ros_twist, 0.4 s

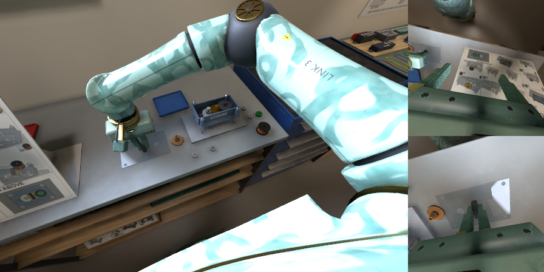R 478 65 857, 0 0 -100, -1 100 0, 11. L 402 337 1105, 0 -1 -100, 1 100 -1, 110. Base. Head -21 55. Camera 169 -25 1278, 53 -21 -82, -36 -93 0

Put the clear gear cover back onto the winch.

right_twist: {linear: {x: 0.025, y: -0.186, z: 0.179}, angular: {x: 0.00, y: 0.00, z: 0.00}}
right_gripper: {position: 0.006}
left_twist: {linear: {x: 0.000, y: 0.000, z: 0.000}, angular: {x: 0.00, y: 0.00, z: 0.00}}
left_gripper: {position: 0.110}
cmd_vel: {linear: {x: 0.000, y: 0.000}, angular: {z: 0.000}}
head: {pan: 0.00, tilt: 0.00}
